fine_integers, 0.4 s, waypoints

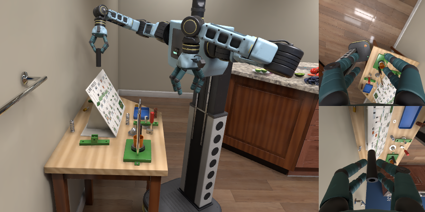R 379 -431 1178, 20 35 -91, -88 48 -1, 18, tips 19 -17 131, 19 17 131, -19 19 131, -19 -19 131. L 303 277 1166, -1 0 -100, 98 -18 -1, 54, tips 18 35 131, 19 -35 131, -19 -36 131, -19 35 131. Base. Camera 868 944 1455, -52 -76 -39, -84 54 6
37922,-43128,117848,-14079,23765,2890,1795,1905,-1742,13103,1857,1673,13077,-1857,1892,13138,-1857,-1875,13121,30291,27705,116631,-24073,-20032,78,5400,1839,3519,13107,1857,-3501,13100,-1857,-3558,13088,-1857,3500,13101,0,0,0

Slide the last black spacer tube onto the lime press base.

31473,-33039,118315,-16481,22409,3537,1819,1901,-1753,13106,1857,1699,13086,-1857,483,12739,-1857,-483,12632,30278,27711,116634,-24091,-20046,78,5396,1840,3515,13110,1857,-3500,13105,-1857,-3501,13113,-1857,3489,13078,3,0,1
